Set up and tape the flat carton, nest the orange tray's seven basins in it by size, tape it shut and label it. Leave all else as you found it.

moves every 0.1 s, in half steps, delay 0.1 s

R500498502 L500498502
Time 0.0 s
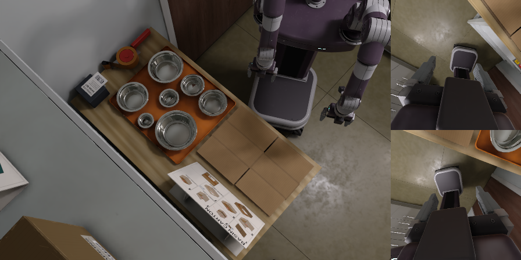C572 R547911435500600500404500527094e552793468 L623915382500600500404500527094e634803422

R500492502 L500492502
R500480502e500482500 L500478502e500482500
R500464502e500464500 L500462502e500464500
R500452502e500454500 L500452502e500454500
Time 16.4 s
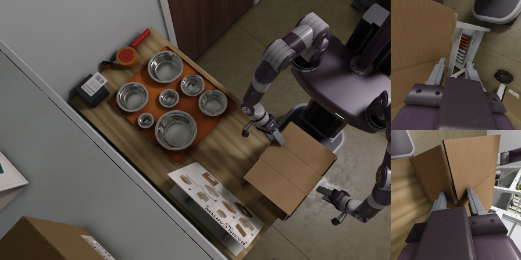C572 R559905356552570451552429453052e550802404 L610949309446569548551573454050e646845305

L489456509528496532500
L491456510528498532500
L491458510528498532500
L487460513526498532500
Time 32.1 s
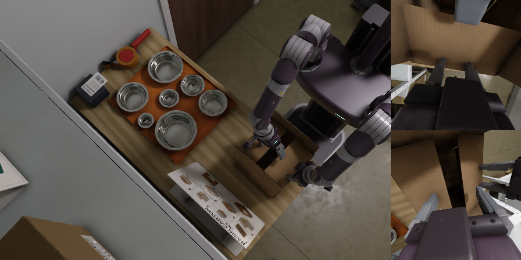C572 R553894342529592472565460436094e562792396 L574903324474593526571501570050e618793336

R502576504
R495562510
R495544512 L504496502
R497524510 L518468497504500502500
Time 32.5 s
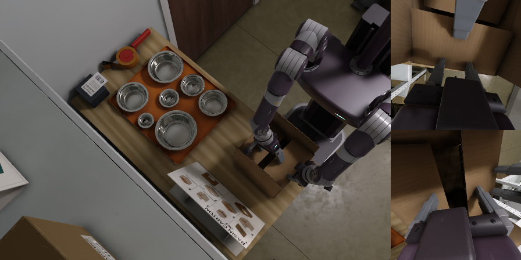C572 R552907342529591472566460436094e558799392 L574903324474593525571500570050e618793336

L532450498510500509500
L541458510519498517500
L547476523525498523500
L549482525527500526500
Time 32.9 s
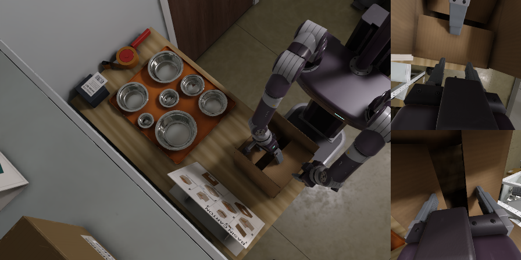C572 R552909343529591471566459436094e558800392 L580896325467588534570500571050e627789335

L547482525525500525500
L547484525525500525500
L547484525525500525500
L549482525527500526500
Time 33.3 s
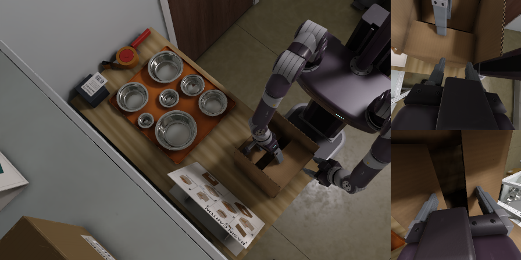C572 R552909343529591472566459436094e558800392 L590892329451573548570501571050e636790330

L549482525527500526500
L549482525527500526500
L539484522521500521500
L521492513511500511500
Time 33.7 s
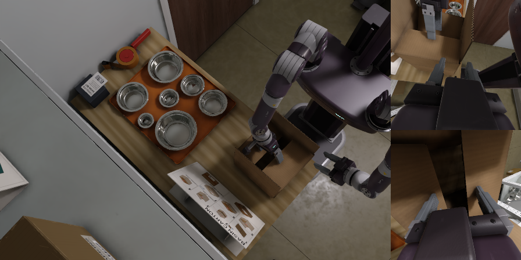C572 R552909343529591472565459436094e558800392 L600889334439553559570501572050e644795324

hold
hold
hold
L500498502500500498490
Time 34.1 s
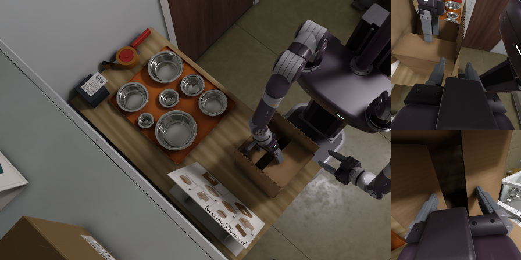C572 R552909343529591471565459436094e558800392 L602888335438550560570501572050e644795323

hold
L500498502500500500500
hold
L493498512506500506500
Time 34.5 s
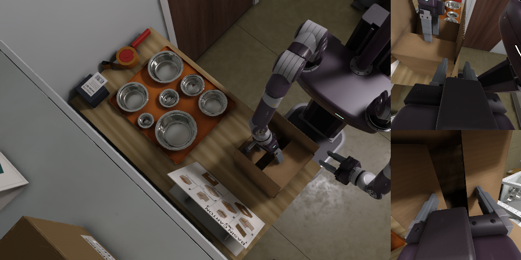C572 R552909343529591472565459436094e558800392 L602888335438550561570500572040e644795323

L474494531515502515500
L457494546521502519500
L449494553519500517500
L449494555513498515500
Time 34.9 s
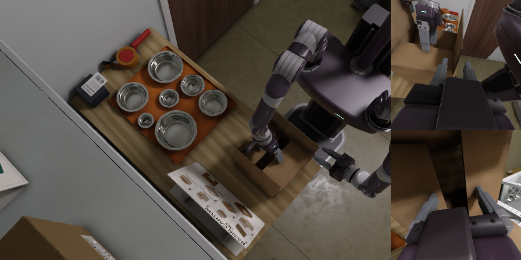C572 R552909343529591472565459436094e558800392 L594887342434535567571499571040e639801320

L449494557511498513500
L457496548509498511500
L476496527
hold
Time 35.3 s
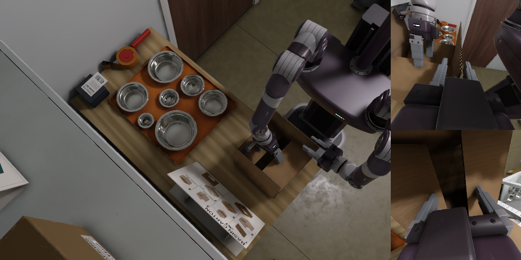C572 R552909343529591471565459436094e558800392 L585887351432526568570500571040e631804322

hold
hold
L502500502500500500460
hold
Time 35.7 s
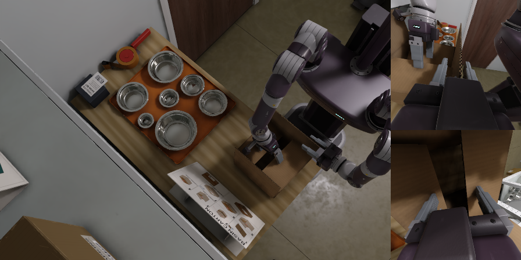C572 R552909343529591471565459436094e558800392 L586887351431526568570500571038e631804322

hold
hold
L498498500
hold
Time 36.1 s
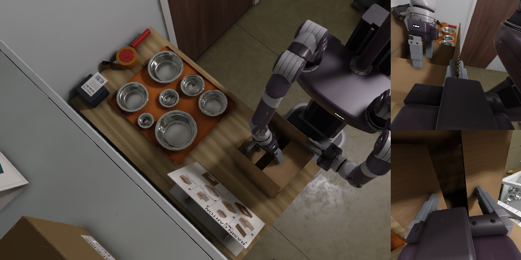C572 R552909343529591471565459436094e558800392 L586887351431526568570499571007e631804322

hold
hold
L496498500504500496500
L490500493513500487500
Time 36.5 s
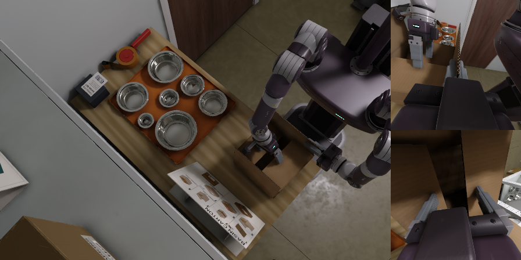C572 R552909343529591471565459436094e558800392 L585887351432526568570497571007e631804322

L485502489519500479500
L483502487523500477500
L483504487523498475500
L485504489523498475500
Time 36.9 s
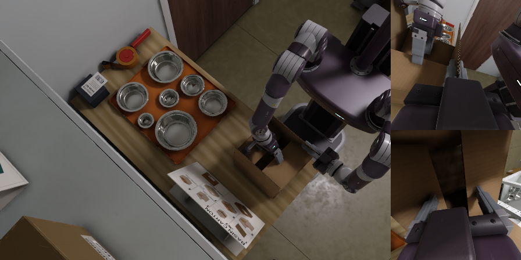C572 R552909343529591471565459436094e558800392 L582887348437525573569475568007e628806320

L485506489523498475500
L487508489525498475500
L487508489525498475500
L487510489525498475500
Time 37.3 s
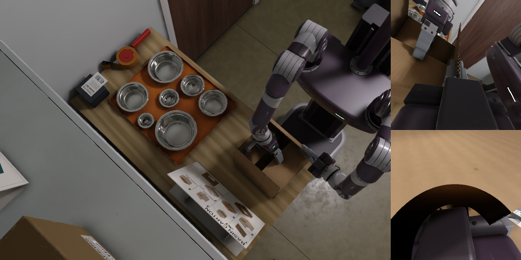C572 R552909343529591471565459436094e558800392 L580889345441523577562452562007e625810317

R504492502 L488510491523498477500
R510470497 L490508493521498481500
R512450495 L492508494519498481500
R508440496 L492508496517498483500
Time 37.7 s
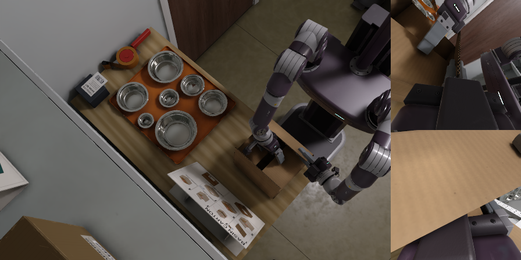C572 R553904342529591471565459436094e560797393 L578891343444520581554435553007e622814315

R504428498 L492510494517496483500
R498414498 L494506496513496489500
R484406491498500498500 L498504498508498492500
R467408486496500494500 L500502500506498494500
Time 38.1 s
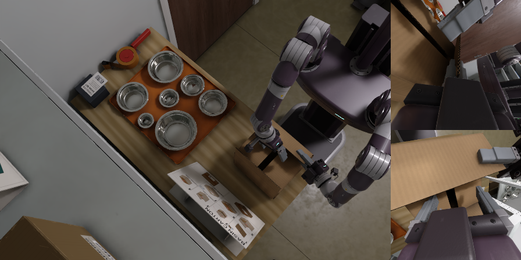C572 R552887341530591471565459436094e563788399 L576892342445517582548426548007e621817314

R449414479492500492500 L500502500506498494500
R437418476491498489500 L498504500504500494500
R433426472491500489500 L498504500506500492500
R434436468491500489500 L500502500506500494500
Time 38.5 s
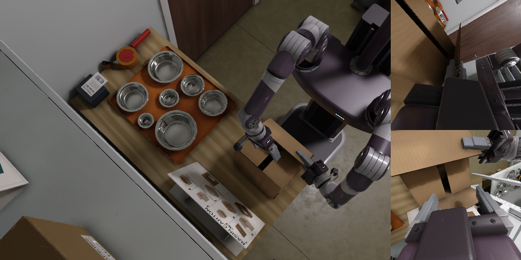C572 R541871336535587466562451439094e559786401 L576893342446517582545423545007e620819313

R432454456492500494500 L500502500506498494500
R429480442 L500502500506498494500
R439512440 L500502500506500494500
R464552462 L500502498506500494500
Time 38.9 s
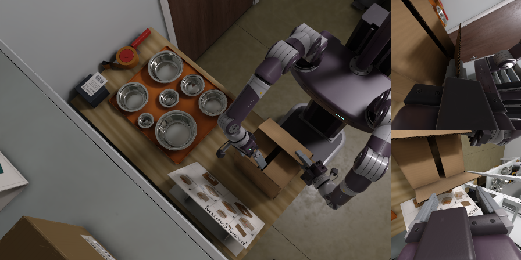C572 R527866325538585464561448440094e549795394 L576894342446516583542420542007e620820313

R498564498 L500502500504500494500
R534544536
R557522559
R564524566
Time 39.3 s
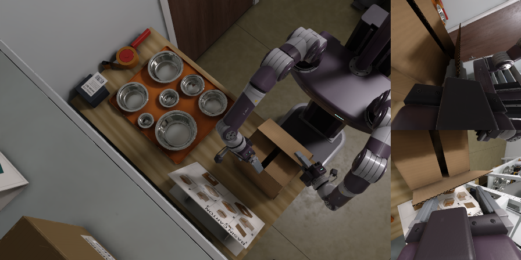C572 R531876329538585463561447441094e551794396 L576894341447515584540418540007e619821312

R559542561500500498500
R551558553
R540564542
R526556528
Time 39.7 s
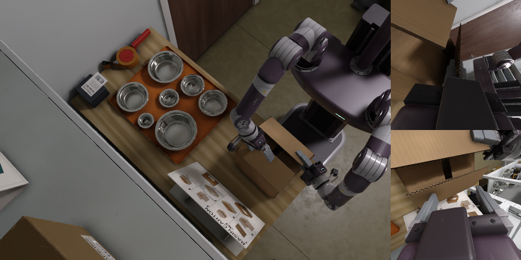C572 R541886340537585462561447441094e554792400 L576894342449515584541418540007e619821312

R517550517e494526494 L496498498e502498498
R513546513
R509538511
R506520506
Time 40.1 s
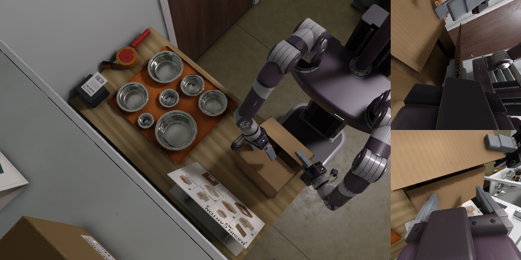C572 R543895342537585463561447441093e553796398 L576894342449515584541418540007e619821312

hold
hold
R504508504 L490504493489498511540
L485508489479500523540
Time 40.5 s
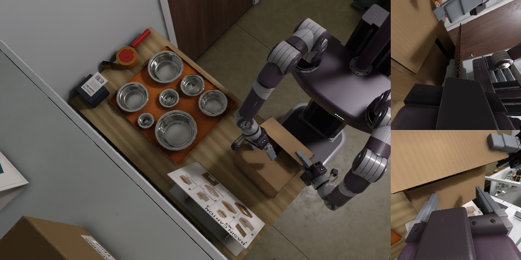C572 R543895342537585463562448441094e553796398 L576894342449516584543420541009e619821312

L483506487472502528540
L486498491470502528524
L488494493468502526500
L490492493469502524500
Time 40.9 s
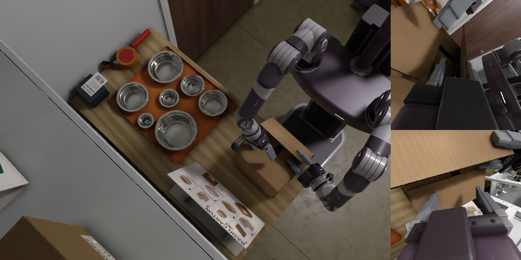C572 R543896342537585463562448441093e553796398 L573895339447522581558440555050e619819314

L490490491469504524500
L488492491467504524500
L487498489467504524500
L485502487465504522500
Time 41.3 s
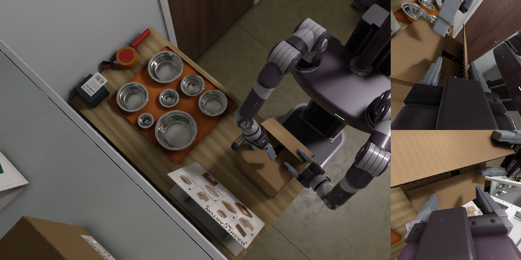C572 R543896342537585463562448441093e553796398 L571894338444531577568464564065e620814316

L481508483463502518500
L479518481463502516500
L481532481461502516500
L483540485465500514500
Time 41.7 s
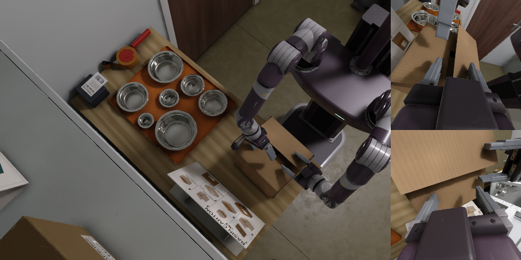C572 R543896342537585463562448441093e553796398 L568897334442543569573490568065e619811318

L490530491477500509500
hold
L500510502
R500502500 L500504504498498496500
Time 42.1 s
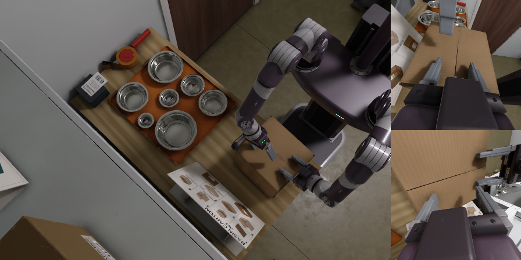C572 R544896343537585463561448441093e553796398 L566900332440546565573500568064e619812319

R494470496500504498500 L507478510496498494500
R486434491500508498500 L517450521494500492500
R473416478 L528436532493500490500
R462422468 L542438534491500489500
